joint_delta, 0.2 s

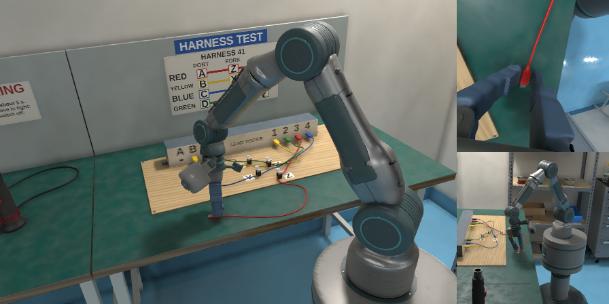R joints -34 25 112 15 54 -46, 380 295 27, -26 8 -96, -90 33 27, 23. Torso joints 34. Base. Camera -435 517 679, 84 -28 -47, -35 -94 -7

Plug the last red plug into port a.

R499508511506477495500 B500500500
